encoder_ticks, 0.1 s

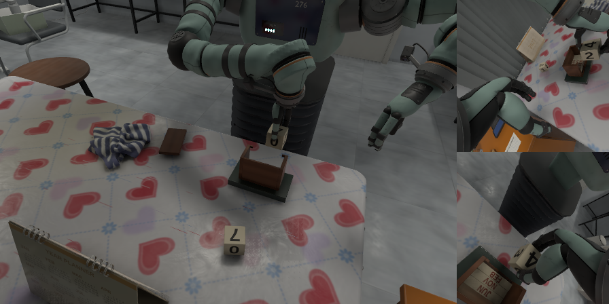R joints 84 10 -57 80 136 -131 -46, 413 82 120, 29 1 -96, -96 4 -29, 40, tips 13 13 104, 18 66 105, 4 66 105. L joints 50 106 -39 129 105 -50 32, 442 295 202, -2 -2 -100, -87 49 0, 56, tips 13 -5 104, 18 -74 105, 3 -74 105. Torso joints 185. Base. Camera 963 171 530, -70 -28 -66, -39 92 3
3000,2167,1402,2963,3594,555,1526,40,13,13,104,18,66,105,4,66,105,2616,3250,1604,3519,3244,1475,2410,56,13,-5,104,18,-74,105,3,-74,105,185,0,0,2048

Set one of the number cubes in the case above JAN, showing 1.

2978,2140,1394,2904,3584,543,1474,25,13,24,103,18,58,105,4,61,104,2609,3268,1604,3529,3227,1491,2400,56,13,-4,104,18,-74,105,3,-74,105,185,0,0,2048
